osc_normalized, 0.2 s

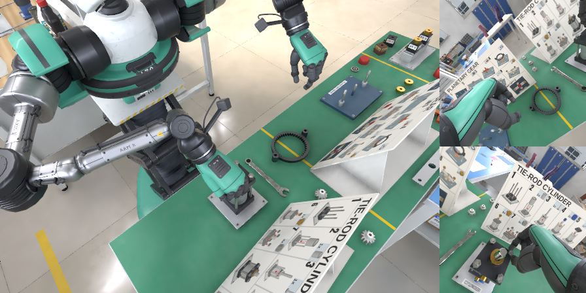R 515 -26 150, -2 13 -99, 100 7 -2, 0, tips 4 39 122, 18 60 125, 7 45 63, -10 43 56, -22 42 51. L 422 319 212, 1 0 -100, -100 9 -1, 11, tips 15 -28 124, 15 -65 125, 6 -43 74, -10 -40 66, -22 -39 59. Base. Camera 756 -223 733, -50 34 -80, 65 76 -8

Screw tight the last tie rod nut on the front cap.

[0.003, 0.000, 0.004, 0.000, 0.000, 0.000, 1.00, 0.003, -0.008, -0.005, 0.005, 0.010, -0.004, 0.000, 0.000, 0.000, 0.000, 0.000, 0.000, 0.000, 0.000, 0.000, 0.000, 0.000, 0.000, 0.000, 0.000, 0.000, 0.78, 0.000, 0.000, 0.000, 0.000, 0.000, 0.000, 0.000, 0.000, 0.000, 0.000, 0.000, 0.000, 0.000, 0.000, 0.000, 0.001, -0.001, -0.001]
